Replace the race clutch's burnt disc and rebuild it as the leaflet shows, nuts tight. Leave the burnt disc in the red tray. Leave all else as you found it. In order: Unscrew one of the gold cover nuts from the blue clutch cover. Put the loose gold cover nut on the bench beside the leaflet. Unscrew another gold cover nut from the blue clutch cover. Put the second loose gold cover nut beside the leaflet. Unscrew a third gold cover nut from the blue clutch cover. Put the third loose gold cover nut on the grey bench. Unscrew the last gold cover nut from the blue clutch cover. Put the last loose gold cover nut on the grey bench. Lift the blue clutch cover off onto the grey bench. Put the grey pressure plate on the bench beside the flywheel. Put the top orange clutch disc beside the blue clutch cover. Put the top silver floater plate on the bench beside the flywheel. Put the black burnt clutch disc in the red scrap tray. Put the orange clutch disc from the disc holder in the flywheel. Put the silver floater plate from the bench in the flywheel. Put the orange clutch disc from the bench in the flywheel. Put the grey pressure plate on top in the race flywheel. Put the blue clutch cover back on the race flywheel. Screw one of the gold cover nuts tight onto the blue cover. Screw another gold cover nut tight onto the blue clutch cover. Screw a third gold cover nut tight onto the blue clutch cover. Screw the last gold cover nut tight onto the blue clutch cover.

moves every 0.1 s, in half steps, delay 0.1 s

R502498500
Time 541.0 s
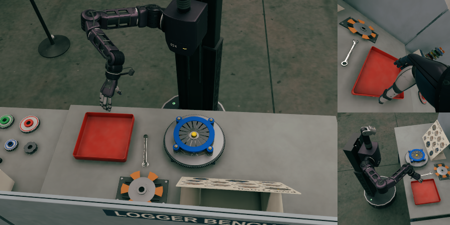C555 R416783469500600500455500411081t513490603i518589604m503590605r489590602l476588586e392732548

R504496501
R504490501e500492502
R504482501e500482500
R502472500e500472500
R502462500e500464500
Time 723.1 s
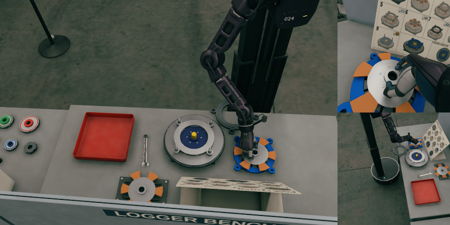C555 R572823418541590484464500407023t516516593i513564592m505538553r491536547l482535542e529748493

R501506502
R500504500
hold
hold
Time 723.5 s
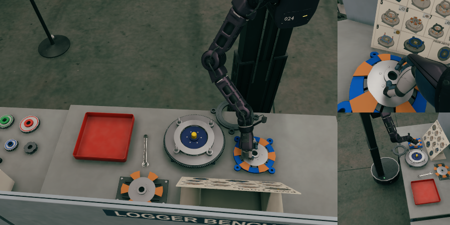C555 R572824418541590484464500407023t517516592i513565592m505538553r491536547l482535542e530748493

R503502501t499523490i504478490
Rt499508497i501492498
Rt500499500i500501500
Rt500496500i500503500
Rt499495500i499506500
Rt497491499i499508502m500499504r500498502l501498502
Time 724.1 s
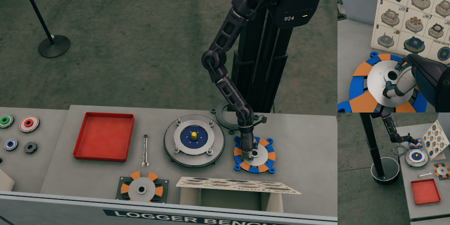C555 R572825418541590484464500407027t517513592i513568592m505538553r491536547l482535542e530748493

Rt495494499m500498506r500499503l500498504
Rt497498499i500501499m500498506r500498506l500499503
R500500500m500500505l500500505
Ri500498498m500500504r500500503
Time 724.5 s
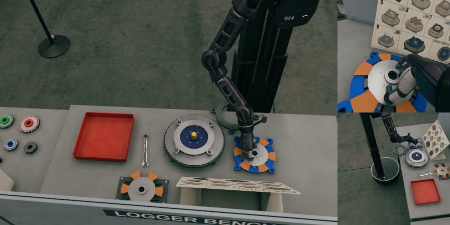C555 R572825418541590484464500407033t513508591i513571592m505536559r491534553l482533546e530748493

Rr500500502
Rm500500502r500500502
Ri500499500l500500501
R502496499
R502494499
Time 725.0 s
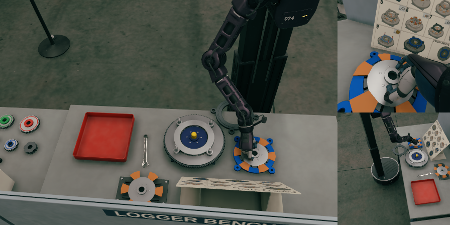C555 R572824418541590484464500407032t513509591i513570591m505536562r491534555l482533550e530748493

R502488499
R501484502
R501474502
R501464502
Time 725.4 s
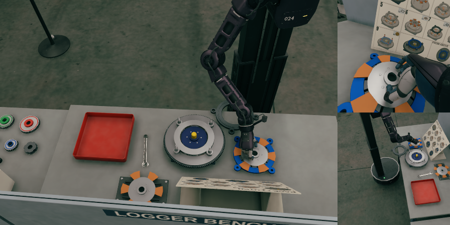C555 R572822418541590484464500407032t513509591i513570591m505536562r491534555l482533550e528748493

R502446499e465474492
R502438499
R502452499
hold
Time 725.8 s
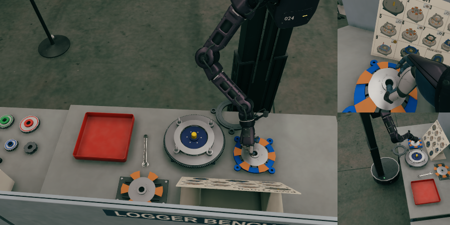C555 R571812418541590484464500407032t513509591i513570591m505536562r491534555l482533550e523743492

R503496501
hold
hold
R501478504
R499458513501500502500
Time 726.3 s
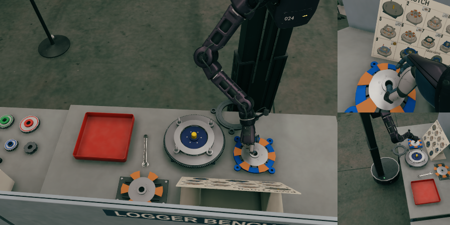C555 R572811418541590484464500407032t513509591i513570591m505536562r491534555l482533550e521742492

R495450536500504511500
R491456561499510520500
R490462581499514524500e480494544
R488464586497516527500e483496545
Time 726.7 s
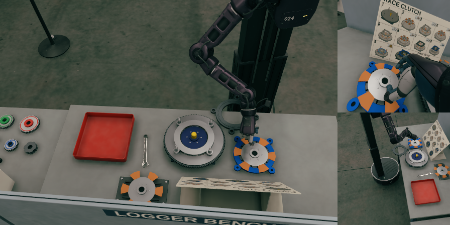C555 R570802426533593483460497408032t513509591i513570591m505536562r491534555l482533550e517740496

R487466589497516527500
R486468587498516529500e499506558
R481472580500516528500e510512571
R473478568497516527500e518516581
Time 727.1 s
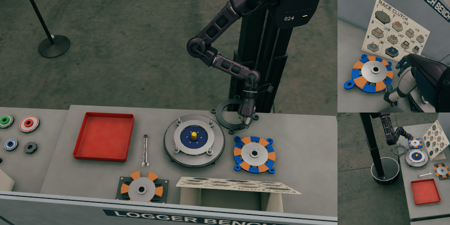C555 R566795444512597479452487413032t513509591i513570591m505536562r491534555l482533550e515740509

R451490545496524523500e519514578
R427502517493532520500e522512569
R408512495490538519500e531514563
R401518482488538520500e542520559
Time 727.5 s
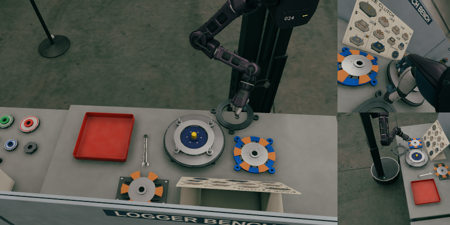C555 R555794450497597475441478422032t513509591i513570591m505536562r491534555l482533550e518742519

R398518479488538520500e554526552
R397518477488538520500e565530541
R397518477490538519500e573534528
R402520480490536519500e575536512
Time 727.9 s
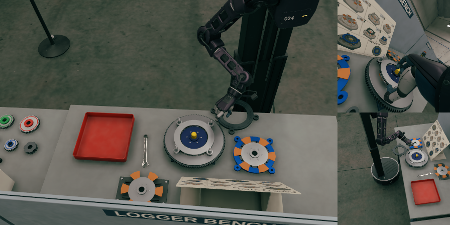C555 R532797445476593471426464443032t513509591i513570591m505536562r491534555l482533550e530748530

R435514486494526513500e552526502
Re525512499
hold
hold
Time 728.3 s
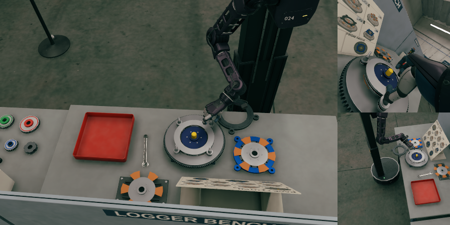C555 R523799444468591472422458453032t513509591i513570591m505536562r491534555l482533550e537751531

Rt500498503i500505506
Rt500494510i500512513
Rt500486512i500518511
Rt499484509
Rt502488503
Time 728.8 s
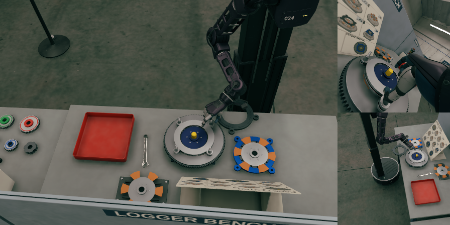C555 R523799444468591472422458453045t513502600i512583603m505536562r491534555l482533550e537751531

Rt500494500
Rt500497499
hold
hold
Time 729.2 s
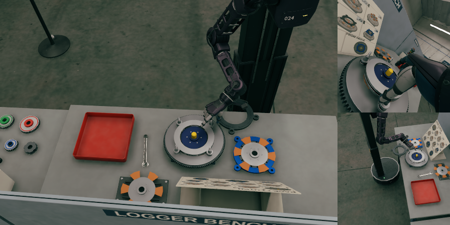C555 R523799444468591472422458453061t513489603i512589604m505536562r491534555l482533550e537751531

hold
Rt500507501i500492500
Rt500513497i500484491
Rt500516491i500485489
Rt500514487i501489488
Rt500511490i501490494
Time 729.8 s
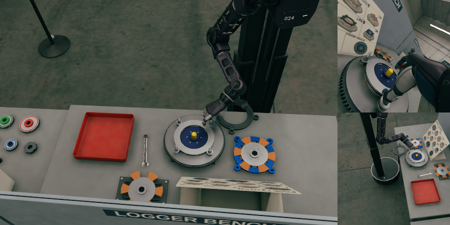C555 R523799444468591472422458453037t513504599i513572595m505536562r491534555l482533550e537751531

Rt500511494i501489497
Rt501509498i501494499
Rt501508498i501495498m500500499
Rt500499500i500498500m500501500
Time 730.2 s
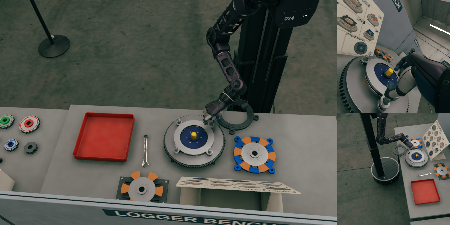C555 R523799444468591472422458453019t514517590i514561591m505536562r491534555l482533550e537751531

Rt499500500
Rt500500501
Rt501503500
Rt501508498i502491497m500499499r500500499l501500499
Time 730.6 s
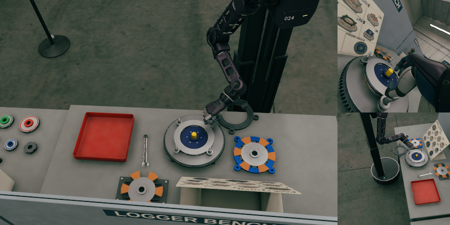C555 R523799444468591472422458453018t514518591i514560591m505537562r491534555l482533550e537751531

Rt500501499i500499500m500499500r500500501l501500500
Ri500501501
Rt500497501r500500501
Rt500499501
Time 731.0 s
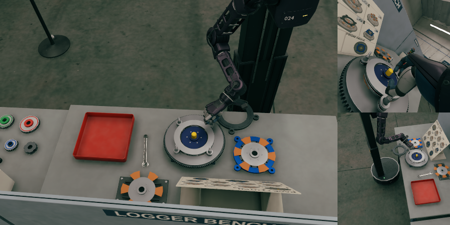C555 R523799444468591472422458453015t514520590i514558591m505536562r492534556l482533550e537751531

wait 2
Ri503492503m500496504r500497504l500498496
Ri503494503m500500508r500501509
Ri503495504m499505511r499503511
Ri501501504m499506512r499504511l500500499
Ri500503504m499507511r499506511
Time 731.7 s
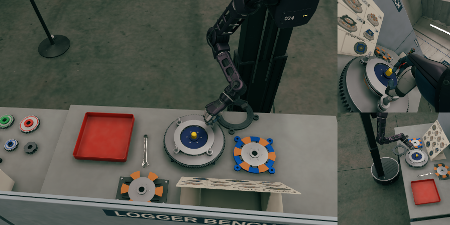C555 R523799444468591472422458453012t514520591i517553595m505536570r491534564l482531546e537751531

Ri500505504m500509511r499507511
Ri500505504m500510510r500509510
Ri500505503m500512510r499510510
Ri500505503m499511508r500511509
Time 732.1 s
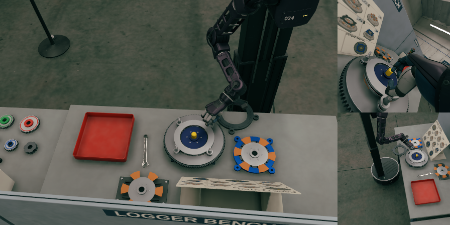C555 R523799444468591472422458453020t514520591i518558601m504546584r490542578l482532546e537751531

Ri500506503m500508507r500509507
Ri500506502m500506506r500507506
Ri500505502m500504505r500504505
Rm500504505r500503505
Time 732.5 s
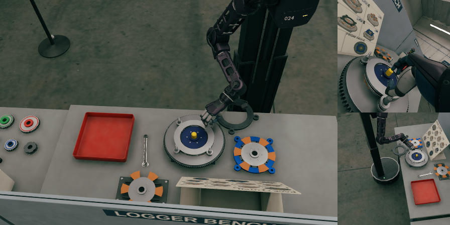C555 R523799444468591472422458453029t514520591i518566604m504557594r490553588l482532546e537751531

Rm500497504r500494503
Rm500504505r500504505
Rm500506504r500506505
Rm500509504r500510505
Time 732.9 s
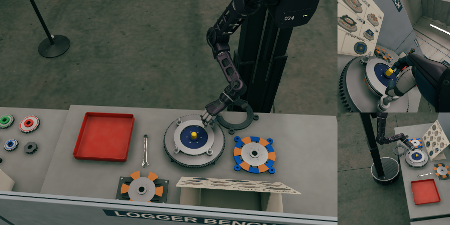C555 R523799444468591472422458453031t514520591i518569606m504559600r490553593l482532546e537751531

Rm500507504r500507504
Rr500506504
Rr500506503
Rr500505503
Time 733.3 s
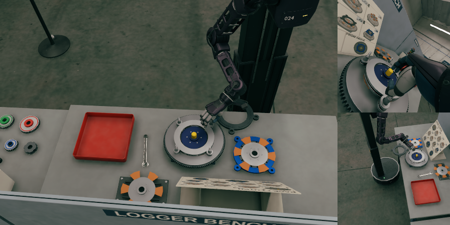C555 R523799444468591472422458453036t514520591i518569606m504569605r490564600l482532546e537751531

hold
hold
R502544499
R504582500
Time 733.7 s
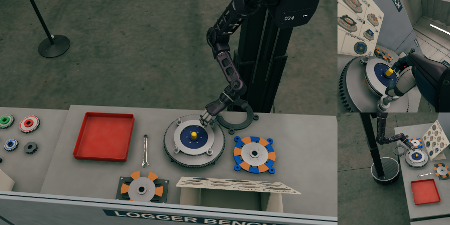C555 R523799444468591472422458453037t514520591i518569606m504569605r490569603l482532546e537751531

R504578500
R504542499
R502520499
R500514500
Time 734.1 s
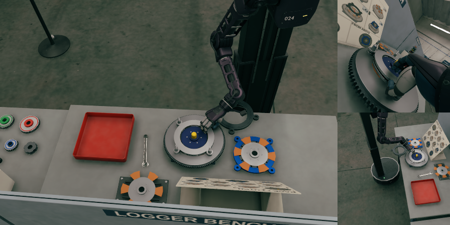C555 R523812444468591472422458453037t514520591i518569606m504569605r490569603l482532546e541754527

R497510497
R492504495
R489500494
R489498494
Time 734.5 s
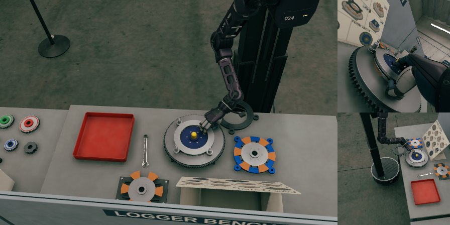C555 R522814443468591472422458453037t514519591i518569606m504569605r490569603l482532546e541754526

R491498493
hold
R492500495
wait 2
R493498494
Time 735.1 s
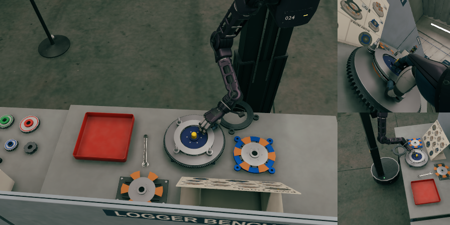C555 R521813443468591472422458453039t514517591i518569606m504569605r490569603l482532546e541754526

hold
R493496494
hold
R493496494
R493494494499500498500
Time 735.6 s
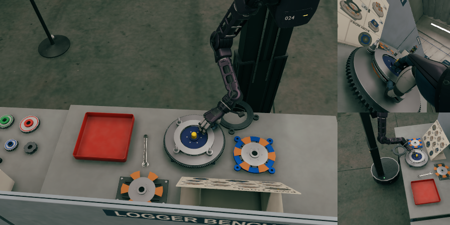C555 R521813443468591472422459453040t514517592i518569606m504569605r490569603l482532546e540753526

R493492494501500497500
R493488494500500496500
R493486494502500495500
R494484496502500495500
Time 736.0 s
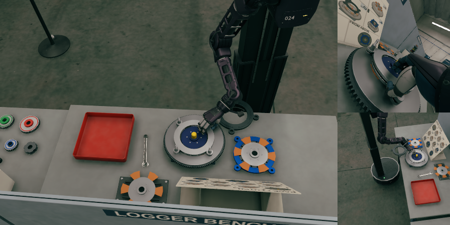C555 R521812443470592473421460453039t514517592i518569606m504569605r490569603l482532546e540753527

R496480495502500495500e479492502
R496478495502500495500
R494480496502500493500
R494482496501500485500
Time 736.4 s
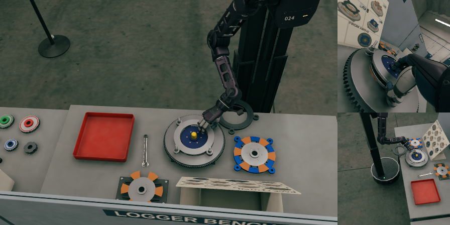C555 R521810442474593474420464452041t514516593i518569606m504569605r490569603l482532546e537752527

R494486496500500477500
R492492495497500469500
R492496495494500468500
R492496495494498468500
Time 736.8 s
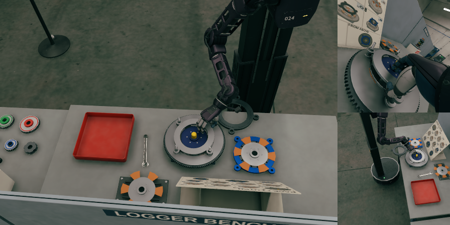C555 R520809442490596474415478452041t514515594i518569606m504569605r490569603l482532546e532749529

R493496494497498469500
hold
R494494496501500491500
hold
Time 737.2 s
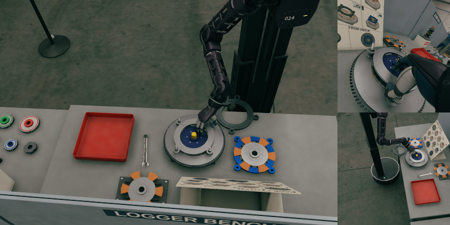C555 R521809442505596472413491452041t513515594i518569606m504569605r490569603l482532546e529747530

hold
R496494495
Ri500488500m500488500r500488500
Ri501490501m499488501r498487501
